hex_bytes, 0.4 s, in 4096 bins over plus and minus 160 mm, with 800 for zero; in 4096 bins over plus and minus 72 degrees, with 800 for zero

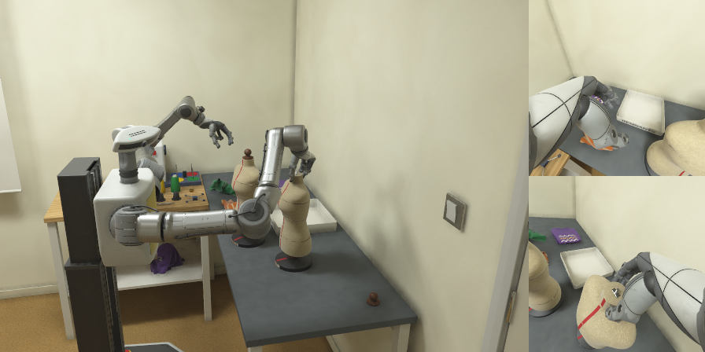R 128 601 1673, -21 96 18, 66 0 75, 48, tips 13 16 134, 26 80 135, 7 81 135, -11 47 60. L -184 580 2058, 43 82 -37, -64 -1 -77, 59, tips 12 -13 134, 25 -89 136, 7 -88 135, -11 -43 71. Base. Camera 985, 0 34 94, 100 0 0

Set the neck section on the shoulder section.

7FE8058058008008007DE7EE6F182080F88F80C80489181F8008008008008008008008008006D3800800800800800800800800800800800800800800800
